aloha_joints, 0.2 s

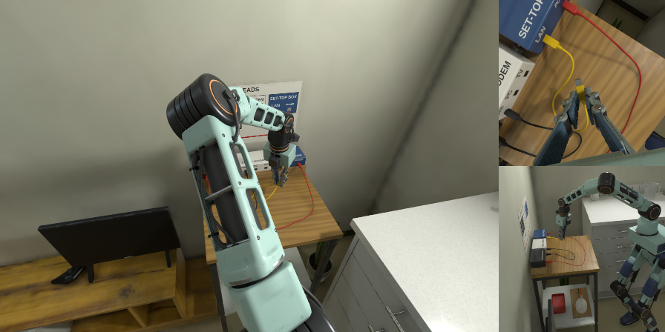R joints 3 52 -51 92 47 48 -5, 480 -373 94, 8 -17 -98, -90 -43 0, 14. Torso joints 349. Base. Camera -9 88 697, 65 -43 -63, -55 -84 0
[0.057, 0.904, -0.896, 1.613, 0.813, 0.842, -0.082, 0.10, 0.349, 0.000, 0.000, 0.000]

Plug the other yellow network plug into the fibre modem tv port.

[0.130, 0.863, -0.803, 1.579, 0.774, 0.831, -0.348, 0.00, 0.349, 0.000, 0.000, 0.000]
